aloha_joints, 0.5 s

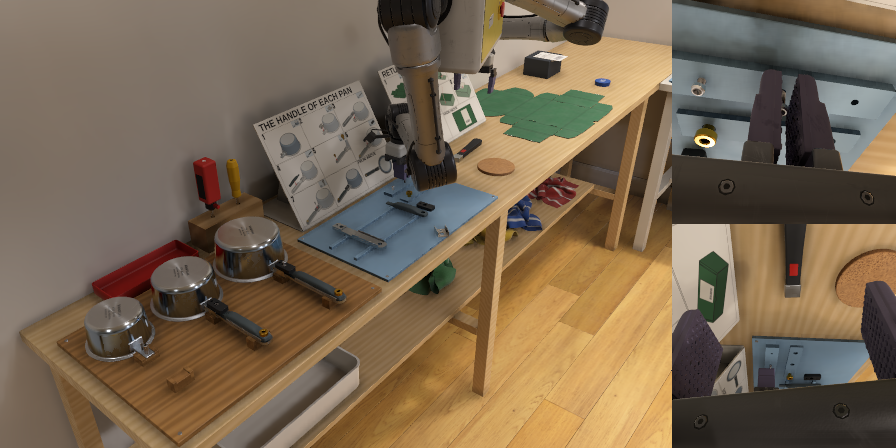R joints -67 18 46 133 57 -84 -105, 29 -464 182, 1 14 -99, -100 6 0, 94. L joints -9 -5 -62 94 -10 -95 41, 155 -115 32, 0 0 -100, -34 -94 0, 8. Torso joints 591. Base. Camera -321 1497 865, 34 -79 -51, -93 -37 -4
[-0.150, -0.092, -1.081, 1.647, -0.179, -1.656, 0.713, 0.08, -1.162, 0.316, 0.811, 2.325, 0.995, -1.466, -1.826, 1.00, 0.591, 0.000, 0.000, 0.000]

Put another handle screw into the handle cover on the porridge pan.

[-0.185, 0.056, -1.045, 1.942, -0.138, -1.799, 0.662, 0.00, -1.162, 0.316, 0.810, 2.325, 0.994, -1.466, -1.826, 1.00, 0.591, 0.000, 0.000, 0.000]
